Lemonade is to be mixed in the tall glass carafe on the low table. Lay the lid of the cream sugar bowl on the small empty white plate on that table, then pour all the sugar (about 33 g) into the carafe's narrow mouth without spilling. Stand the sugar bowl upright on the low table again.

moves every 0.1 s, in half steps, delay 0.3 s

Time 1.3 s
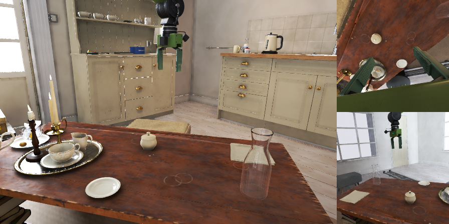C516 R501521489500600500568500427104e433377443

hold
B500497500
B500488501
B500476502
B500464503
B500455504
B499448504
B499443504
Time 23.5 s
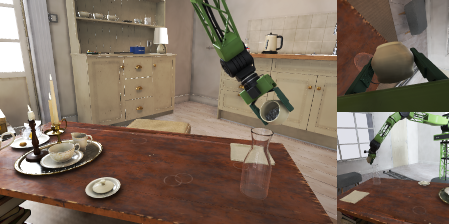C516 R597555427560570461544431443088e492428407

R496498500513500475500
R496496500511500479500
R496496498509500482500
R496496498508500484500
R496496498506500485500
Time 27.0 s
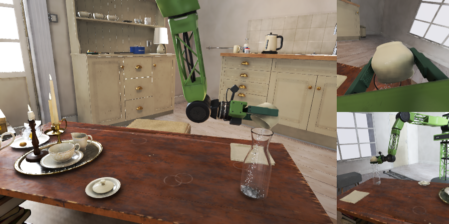C516 R590552424598505481486452414088e492442411

hold
hold
hold
R497498501
R486488513498500504500
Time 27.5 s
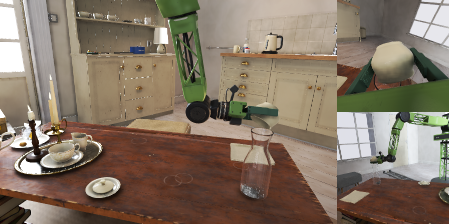C516 R590552424598505481486452413088e492442411

R470478527495500509500
R447488547488502523500
R428510562480502539500
R417522570476500551500
R416528567474500556500
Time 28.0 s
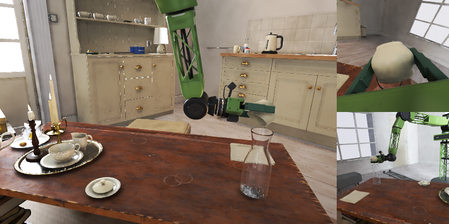C516 R585549428598510481488449415088e487434416

R419534562473502556500
R423534557476502551500
R428532553478502547500
R432532550479502545500
R434532549482504545500
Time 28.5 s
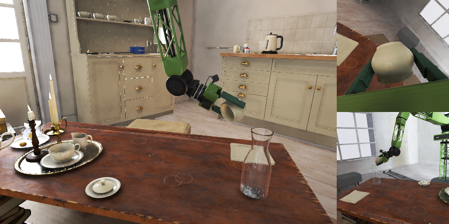C516 R563556445583548473517431430088e472422429

R441528541484510539500
R446526535487516534500
R448526532487520534500
R446524531489526535500
R443524532492532534500
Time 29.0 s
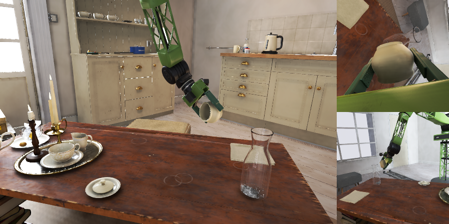C516 R546564456561569460540430441088e465423436

R442528535493536535500
R438528538496542538500
R435528539500548540500
R434528540501552541500
R436528541505552539500
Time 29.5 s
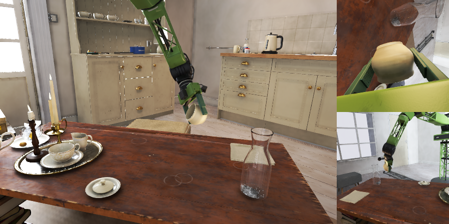C516 R531571465524578442545438436088e463438442

R440528543509552536500
R441524546513554536500
R442526547516554535500
R446526549519554532500
R447526551523554530500
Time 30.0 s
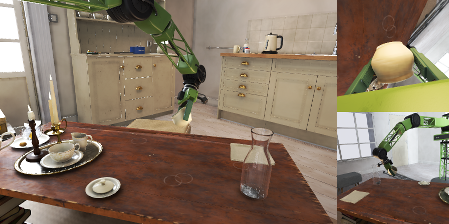C516 R511578478463577449527456414088e469469439

R450526553526554529500
R451526556531552527500
R454530559533552524500
R453532561534552522500
R451540565534548517500
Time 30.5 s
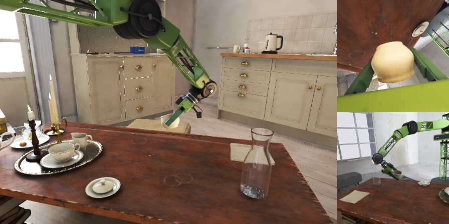C516 R496586492426567492490478403088e476476432

R447554567524542510500
R445566564512534504500
R444576557504518500500
R449580546502508501500
R460578534
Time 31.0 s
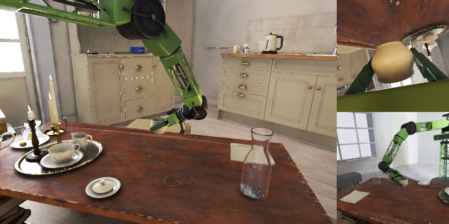C516 R484596508423551538454498411088e476477431

R476566521
R486548513
R493534505
R496522503
R497518501
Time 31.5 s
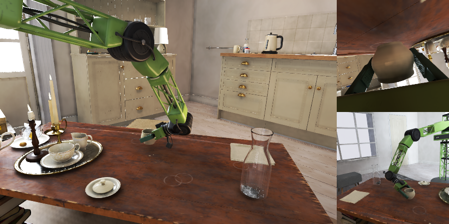C516 R471617520426550546447499415088e466498436

R500514500
R500512500
hold
hold
R501502498500500500516
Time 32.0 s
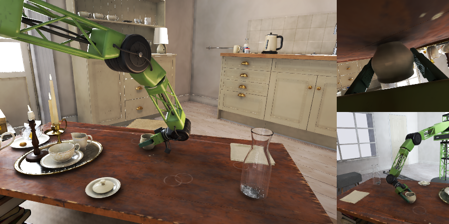C516 R470623520427550546447500415088e465504436

hold
hold
hold
hold
R510490494
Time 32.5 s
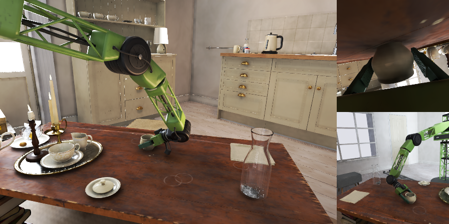C516 R470623520427550546447500415103e465505436

R526478484
R543462473
R551448466
R556434466
R548430468
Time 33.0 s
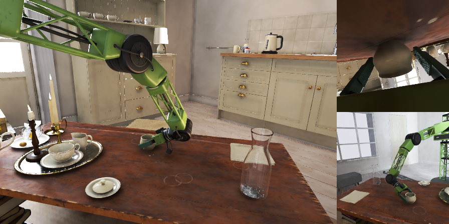C516 R474620518427550546447500415104e469500433

R536436478
R523448485
R511470492
hold
hold
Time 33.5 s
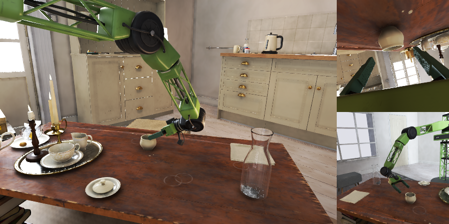C516 R486604510427550547446500416104e477486429

hold
hold
hold
hold
hold
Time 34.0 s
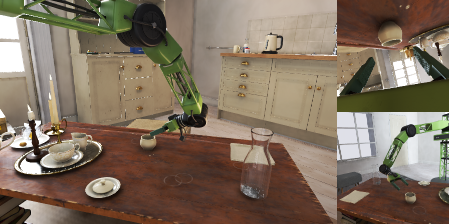C516 R488600509427550546447500415104e478482429

hold
hold
hold
hold
hold
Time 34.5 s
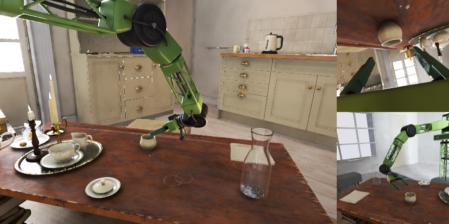C516 R488600509427550546447500415104e478482429

hold
